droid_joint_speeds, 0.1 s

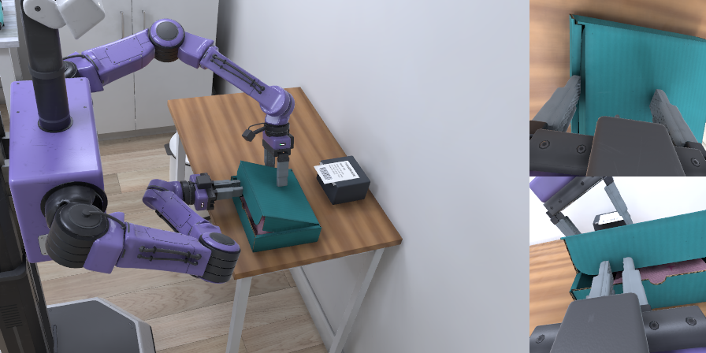R joints 70 9 67 107 -153 -131 156, 481 48 80, 100 1 -4, 1 -100 0, 16. L joints 105 24 60 72 -31 -71 54, 600 72 90, 1 -35 -93, 1 -93 35, 89. Torso joints 676. Base. Camera 94 -995 1151, 30 68 -67, 95 -29 13

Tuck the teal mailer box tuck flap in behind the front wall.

[0.00, 0.01, 0.00, 0.01, 0.00, 0.00, 0.00, 0.83, 0.06, -0.13, -0.08, -0.04, -0.04, -0.05, 0.12, 0.04, 0.000, 0.000, 0.000, 0.00]
